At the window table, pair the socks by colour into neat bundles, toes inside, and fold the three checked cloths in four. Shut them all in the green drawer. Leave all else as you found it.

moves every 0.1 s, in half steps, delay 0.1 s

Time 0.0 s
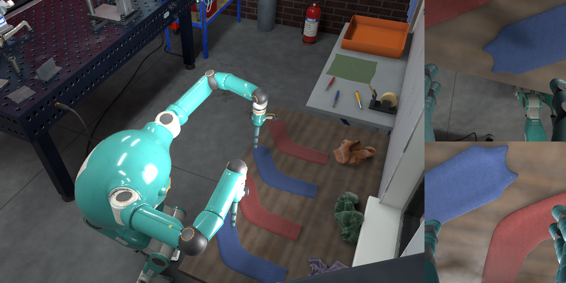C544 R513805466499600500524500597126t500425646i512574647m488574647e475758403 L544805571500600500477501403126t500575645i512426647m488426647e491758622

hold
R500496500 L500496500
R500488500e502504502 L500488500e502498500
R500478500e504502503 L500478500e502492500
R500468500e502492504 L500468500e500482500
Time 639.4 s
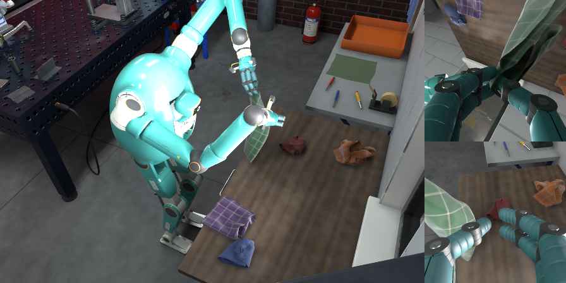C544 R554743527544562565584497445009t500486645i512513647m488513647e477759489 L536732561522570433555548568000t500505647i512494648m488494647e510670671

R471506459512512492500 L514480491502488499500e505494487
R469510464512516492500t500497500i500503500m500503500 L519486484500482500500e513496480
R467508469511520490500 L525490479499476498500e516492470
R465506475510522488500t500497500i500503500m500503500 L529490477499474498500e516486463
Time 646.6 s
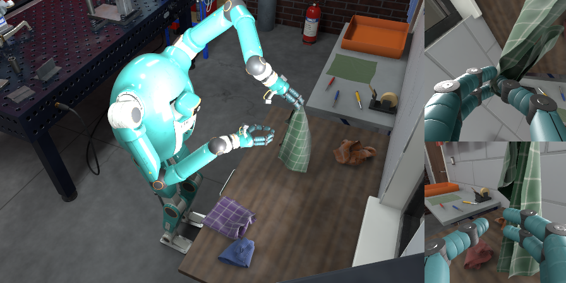C544 R550763531593503538538500407017t500483644i512517646m488517646e432800502 L575724527571570491462548579000t500505647i512494648m488494647e518663603

R527504509500494500500
R520504508500494500500
R514502506500496500500
hold
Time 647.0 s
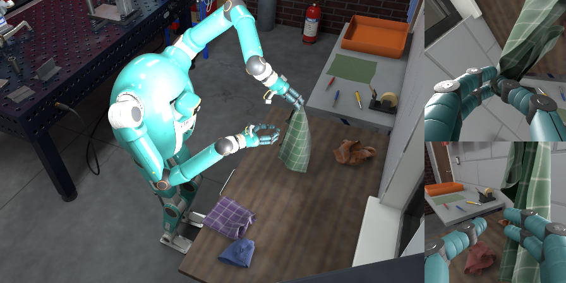C544 R555764533591503542542500409020t500481645i512518647m488518646e437797499 L575724527571570491462548579000t500505647i512494648m488494647e518663603

hold
R500500500
hold
R501500502
R506500504
R512500507
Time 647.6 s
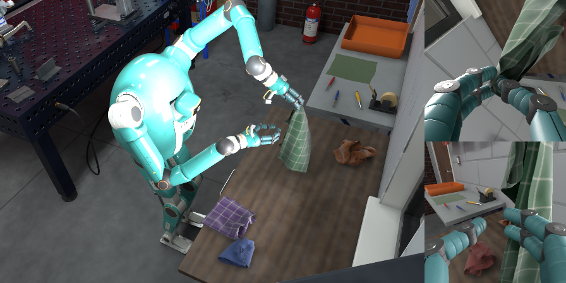C544 R556763534591503542542500409020t500481645i512518647m488518647e438797499 L575724527571570491462548579000t500505647i512494648m488494647e518663603

R519498511
R525498515
R528498515
R527498514i500501500
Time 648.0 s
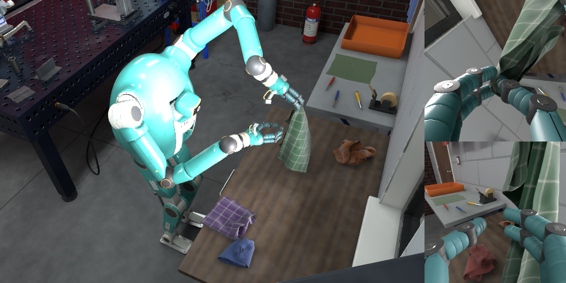C544 R560763536591503542542500409020t500481645i512518647m488518647e442796501 L575724527571570491462548579000t500505647i512494648m488494647e518663603

R526498507
R522496500t500498500i500502500m500502500
R518496491
R514496487t500498500i500502500m500502500
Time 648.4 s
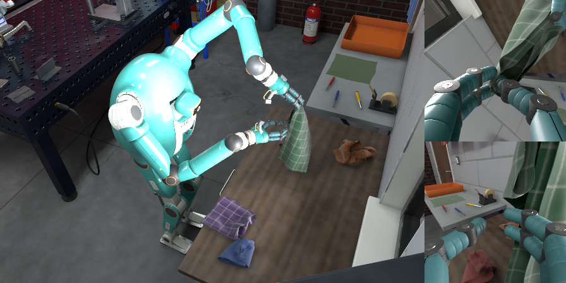C544 R565763538591503542542500409021t500480645i512519647m488519647e447794502 L575724527571570491462548579000t500505647i512494648m488494647e518663603

R510496484
R507494483t500498500i500502500m500502500
R506496486t500499500m500501500
R504498489
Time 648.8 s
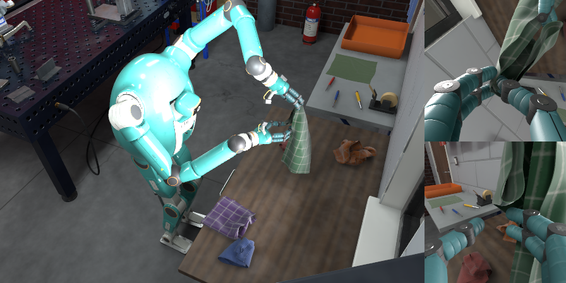C544 R568762535591503542542500409025t500478645i512521647m488521647e449792500 L575724527571570491462548579000t500505647i512494648m488494647e518663603

hold
R501500497
hold
hold
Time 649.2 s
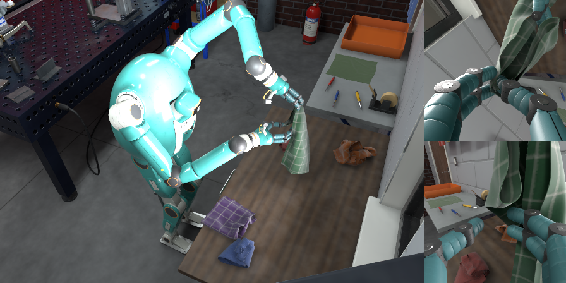C544 R568762533591503542542500409027t500478645i512522647m488521647e449791498 L575724527571570491462548579000t500505647i512494648m488494647e518663603

hold
hold
hold
hold
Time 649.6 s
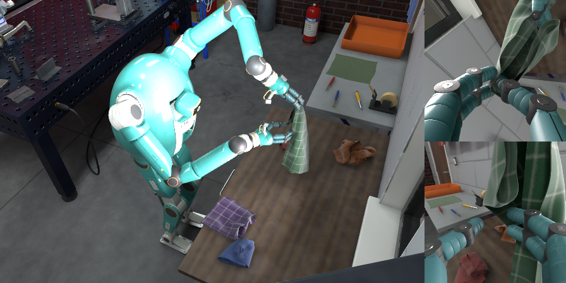C544 R569762533591503542542500409027t500478645i512522647m488521647e449791498 L575724527571570491462548579000t500505647i512494648m488494647e518663603

hold
hold
hold
hold
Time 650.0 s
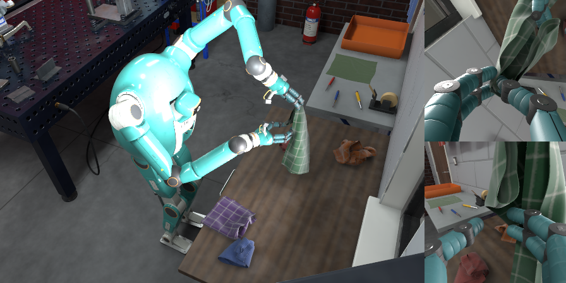C544 R569762533591503542542500409027t500478645i512522647m488521647e449791498 L575724527571570491462548579000t500505647i512494648m488494647e518663603

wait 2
R500498500t500498500i500501500m500502500
R502496499t500496500i500504500m500504500
R503494496
R502494495t500496500i500504500m500504500
